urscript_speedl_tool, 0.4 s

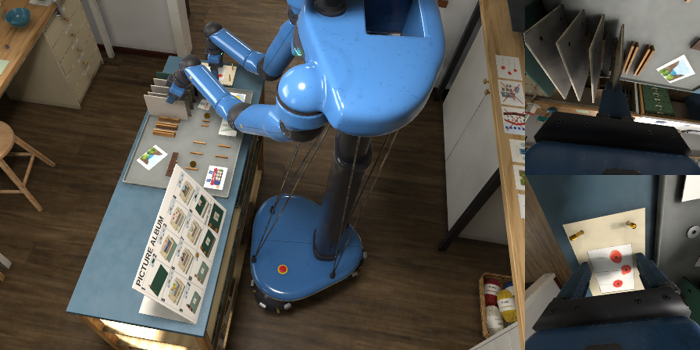R -190 1484 1496, 0 100 0, -15 0 -99, 81. L -351 1369 1231, -46 88 8, -17 0 -99, 3. Base. Camera 1510, 0 84 54, 100 -1 0

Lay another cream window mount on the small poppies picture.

speedl(in_tool([0.020, 0.081, -0.083, 0.16, -0.11, -0.53]), a=5) # right
rq_move(86) # right
speedl(in_tool([-0.038, 0.081, -0.083, 0.53, -0.07, -0.16]), a=5) # left
rq_move(255) # left
set_base([0.000, 0.000, 0.000])
